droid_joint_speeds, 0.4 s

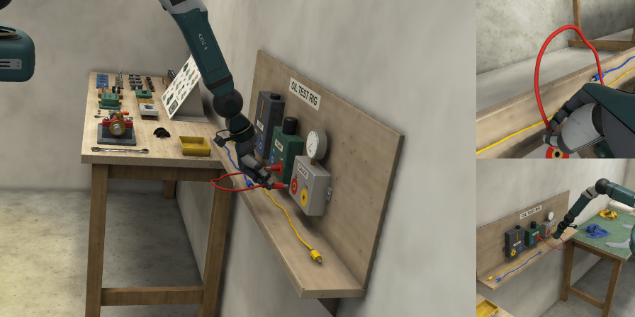R joints 16 71 78 -2 -114, 696 -215 89, 46 -70 -54, 25 69 -68, 0, tips 15 38 124, 17 58 126, 7 45 63. Torso joints 938. Base. Camera -60 -1260 584, 50 80 -32, 86 -49 13

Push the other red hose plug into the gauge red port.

[0.00, 0.06, -0.13, 0.04, 0.01, 1.00, 0.000, 0.000, 0.000, 0.000, 0.000, 0.000, 0.000, 0.000, 0.000, 0.000, 0.000, 0.000, 0.000]
